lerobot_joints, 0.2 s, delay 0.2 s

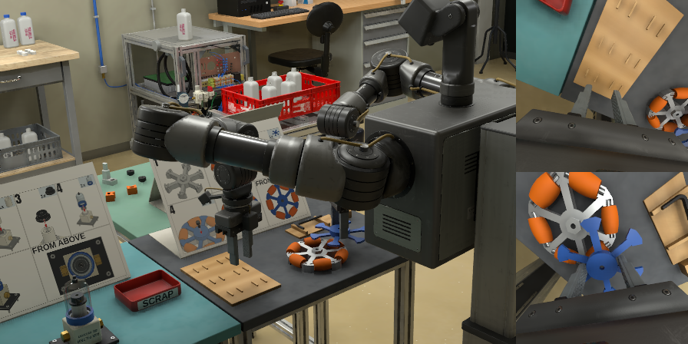R joints 98 5 -108 112 -71 1 -48, 422 -47 900, 0 0 -100, 89 -46 0, 57. L joints 106 40 -114 126 -72 2 5, 430 266 932, 0 0 -100, 19 -98 0, 37. Torso joints 733. Base. Camera -805 1187 1697, 73 -58 -34, -64 -77 -5
{"right_j1.pos": 98.2, "right_j2.pos": 5.4, "right_j3.pos": -108.5, "right_j4.pos": 111.7, "right_j5.pos": -70.7, "right_j6.pos": 1.4, "right_j7.pos": -47.7, "right_grip.pos": 52, "left_j1.pos": 105.7, "left_j2.pos": 39.8, "left_j3.pos": -114.1, "left_j4.pos": 125.9, "left_j5.pos": -71.9, "left_j6.pos": 1.8, "left_j7.pos": 5.1, "left_grip.pos": 33, "t1.pos": 732.8, "forward.pos": 0.0, "left.pos": 0.0, "turn_left.pos": 0.0}

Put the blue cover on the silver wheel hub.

{"right_j1.pos": 99.2, "right_j2.pos": -5.7, "right_j3.pos": -110.9, "right_j4.pos": 101.5, "right_j5.pos": -67.0, "right_j6.pos": 4.2, "right_j7.pos": -42.0, "right_grip.pos": 40, "left_j1.pos": 105.6, "left_j2.pos": 39.7, "left_j3.pos": -114.1, "left_j4.pos": 125.9, "left_j5.pos": -71.9, "left_j6.pos": 1.8, "left_j7.pos": 5.3, "left_grip.pos": 33, "t1.pos": 732.9, "forward.pos": 0.0, "left.pos": 0.0, "turn_left.pos": 0.0}
